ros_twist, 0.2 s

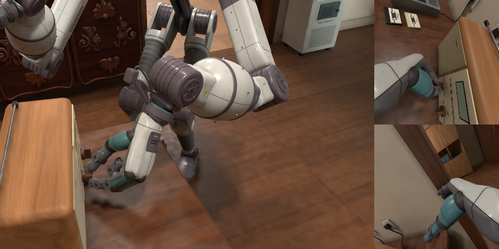R 813 -171 969, 81 43 -39, 51 -85 13, 119, tips 21 -14 152, 30 130 154, 6 130 155. L 890 194 805, 19 -80 -56, -68 -52 52, 2, tips 21 -43 153, 24 -76 155, 9 -55 93. Camera 1369 549 1364, -76 -25 -60, -34 94 2

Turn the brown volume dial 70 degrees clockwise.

right_twist: {linear: {x: 0.000, y: -0.002, z: 0.000}, angular: {x: 0.00, y: 0.00, z: 0.00}}
right_gripper: {position: 0.119}
right_thumb: {thumb_x: 0.000, thumb_y: 0.000, thumb_z: 0.000}
right_index: {index_x: 0.000, index_y: 0.000, index_z: 0.000}
right_middle: {middle_x: 0.000, middle_y: 0.000, middle_z: 0.000}
left_twist: {linear: {x: -0.004, y: 0.001, z: -0.001}, angular: {x: 0.33, y: -0.55, z: -0.01}}
left_gripper: {position: 0.000}
left_thumb: {thumb_x: 0.005, thumb_y: 0.004, thumb_z: -0.004}
left_index: {index_x: 0.005, index_y: 0.023, index_z: -0.004}
left_middle: {middle_x: 0.000, middle_y: 0.000, middle_z: 0.000}
